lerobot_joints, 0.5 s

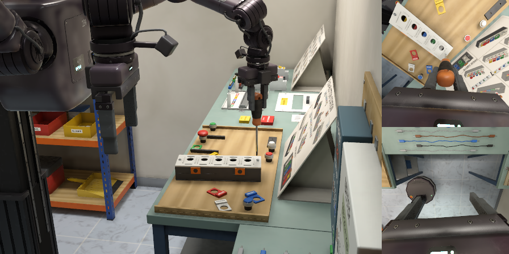R joints 3 138 -7 102 -74 46 104, 381 -484 427, 0 0 -100, 0 -100 0, 110. L joints 111 25 -124 73 -72 25 80, 591 203 248, 0 0 -100, 83 56 0, 31. Torso joints 858. Base. Camera 612 -1199 711, -15 92 -35, 99 14 -4
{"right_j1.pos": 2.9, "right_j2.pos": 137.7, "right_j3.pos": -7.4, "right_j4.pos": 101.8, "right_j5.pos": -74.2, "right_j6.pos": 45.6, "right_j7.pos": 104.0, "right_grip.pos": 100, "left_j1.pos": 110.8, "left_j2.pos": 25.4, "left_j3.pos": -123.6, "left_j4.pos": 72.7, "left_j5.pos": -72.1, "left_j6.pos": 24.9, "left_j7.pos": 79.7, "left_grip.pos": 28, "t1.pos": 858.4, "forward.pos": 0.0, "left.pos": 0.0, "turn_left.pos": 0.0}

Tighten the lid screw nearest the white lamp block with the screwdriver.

{"right_j1.pos": 2.8, "right_j2.pos": 137.7, "right_j3.pos": -7.5, "right_j4.pos": 101.7, "right_j5.pos": -74.2, "right_j6.pos": 45.7, "right_j7.pos": 104.0, "right_grip.pos": 100, "left_j1.pos": 109.8, "left_j2.pos": 25.0, "left_j3.pos": -123.5, "left_j4.pos": 71.4, "left_j5.pos": -71.5, "left_j6.pos": 24.9, "left_j7.pos": 79.7, "left_grip.pos": 20, "t1.pos": 858.4, "forward.pos": 0.0, "left.pos": -0.1, "turn_left.pos": 0.0}
